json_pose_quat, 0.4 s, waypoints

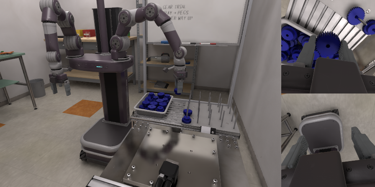R 333 -106 131, 0 0 -100, 0 -100 0, 94. L 98 586 140, 0 2 -100, 93 37 1, 50. Base. Camera 1087 691 524, -87 -31 -39, -33 94 -2
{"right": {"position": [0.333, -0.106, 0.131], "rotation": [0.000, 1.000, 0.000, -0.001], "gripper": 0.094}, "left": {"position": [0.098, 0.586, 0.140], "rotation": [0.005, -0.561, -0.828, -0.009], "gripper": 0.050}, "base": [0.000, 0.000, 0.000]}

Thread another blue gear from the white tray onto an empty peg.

{"right": {"position": [0.332, -0.106, 0.131]}, "left": {"position": [0.062, 0.659, 0.142], "rotation": [0.014, -0.576, -0.817, -0.016], "gripper": 0.040}}
